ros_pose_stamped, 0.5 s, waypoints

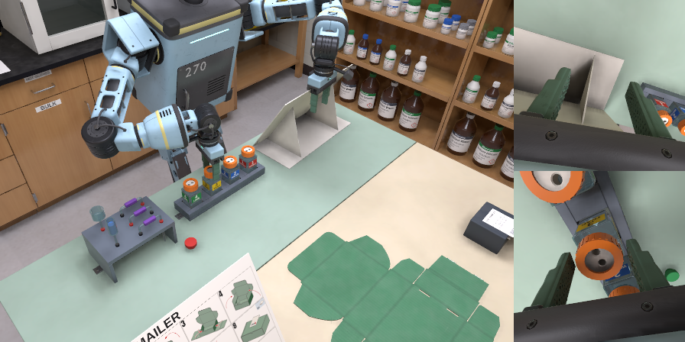R 380 -231 116, 0 0 -100, -98 21 0, 58. L 503 159 262, 0 0 -100, 12 -99 0, 62. Base. Camera 1244 -887 1044, -53 54 -65, 70 71 2
right_pose: {position: {x: 0.3805, y: -0.2307, z: 0.1165}, orientation: {x: 0.628, y: -0.778, z: 0.000, w: 0.000}}
right_gripper: {position: 0.0583}
left_pose: {position: {x: 0.5026, y: 0.1594, z: 0.2619}, orientation: {x: 0.998, y: 0.061, z: 0.002, w: 0.001}}
left_gripper: {position: 0.0624}
base: {forward: 0.0000, left: 0.0000, turn_left: 0.000}

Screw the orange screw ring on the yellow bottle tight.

right_pose: {position: {x: 0.3805, y: -0.2307, z: 0.1163}, orientation: {x: 0.863, y: -0.504, z: 0.000, w: -0.001}}
left_pose: {position: {x: 0.5026, y: 0.1595, z: 0.2616}, orientation: {x: 0.998, y: 0.061, z: 0.002, w: 0.001}}
base: {forward: 0.0002, left: 0.0001, turn_left: 0.000}
